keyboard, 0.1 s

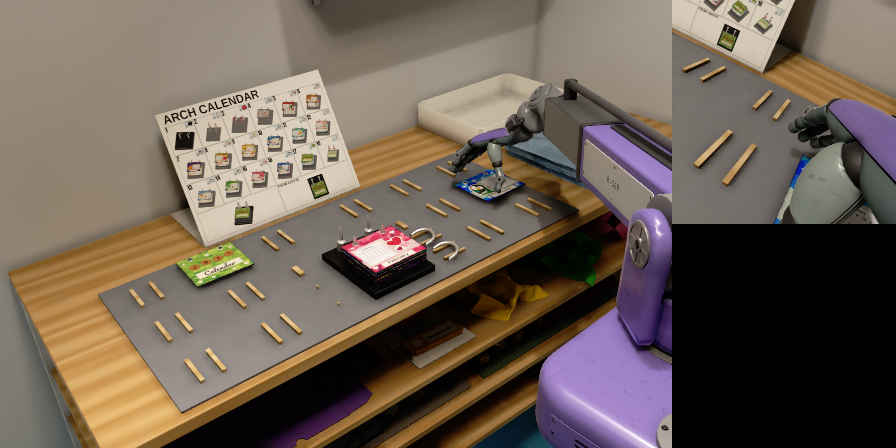R 267 715 1374, -29 93 -22, -66 -3 75, 93, tips 15 -16 118, 21 109 116, 4 111 119, -13 112 116, -28 107 95. Base. Camera 785, -3 51 86, 100 6 0

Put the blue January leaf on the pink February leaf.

> d13 f3 w16
